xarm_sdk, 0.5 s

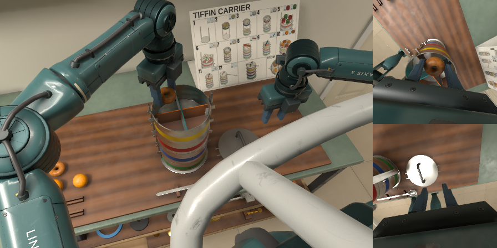R 415 -254 194, 1 0 -100, -11 -99 0, 36. L 529 16 285, 0 0 -100, 62 -78 0, 50. Base. Camera 129 99 748, 52 -18 -83, -35 -94 -2
right.set_servo_cartesian([414.8, -254.0, 194.3, 180.0, -0.3, -6.3])
right.set_gripper_position(280)
left.set_servo_cartesian([529.2, 16.0, 284.8, -179.9, -0.2, 38.3])
left.set_gripper_position(389)
base.move(0.0, 0.0, 0.0)

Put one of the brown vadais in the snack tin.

right.set_servo_cartesian([414.6, -254.2, 194.2, 180.0, -0.3, -6.3])
left.set_servo_cartesian([528.3, 16.3, 266.9, -179.8, 0.1, 38.0])
left.set_gripper_position(373)
base.move(-0.2, -0.2, 0.0)
